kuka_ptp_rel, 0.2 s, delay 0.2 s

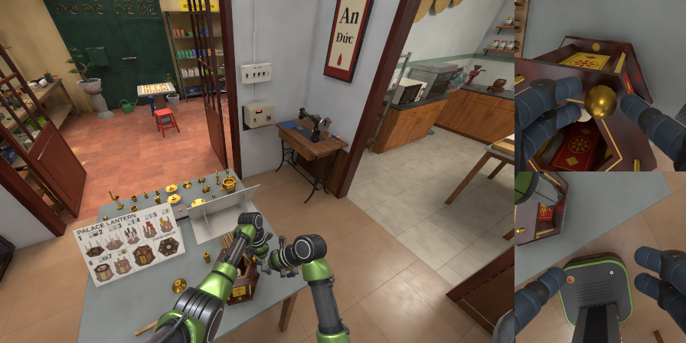R joints -5 -3 122 38 -99 109, 463 -129 1096, 17 -2 -99, -9 -100 0, 53, tips 0 -36 145, 12 35 146, -12 34 146. L joints -26 34 54 25 -100 64, 586 -50 987, 17 13 -98, -79 -58 -21, 30, tips 0 25 145, 12 -23 146, -12 -23 147. Torso joints 822. Base. Head -6 38. Camera 120 -11 1841, 78 -9 -62, -11 -99 0

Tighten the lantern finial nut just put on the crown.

R: GRIP(53.4)
L: PTP_REL {A1 -0.25, A2 -1.57, A3 2.59, A4 -3.81, A5 10.10, A6 23.60}
L: GRIP(30.5)
